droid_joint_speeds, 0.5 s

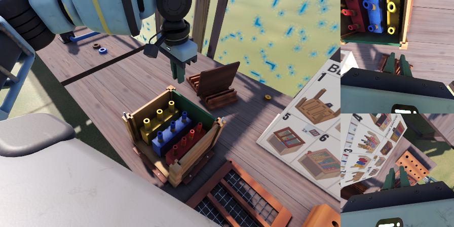R joints 160 64 -108 106 -67 105 101, 440 -365 302, 0 0 -100, -86 -51 0, 14. L joints 130 42 -92 100 97 -88 32, 534 197 185, 9 -6 -99, 44 90 -2, 15. Torso joints 385. Base. Head 29 52. Camera 188 36 482, 55 30 -78, 48 -88 0

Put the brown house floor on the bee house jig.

[0.00, 0.00, 0.00, 0.00, 0.00, 0.00, 0.00, 0.87, -0.10, -0.55, 0.05, -0.98, -0.06, 0.17, -0.77, 0.86, -0.001, 0.000, 0.000, 0.000, 0.00, 0.00]
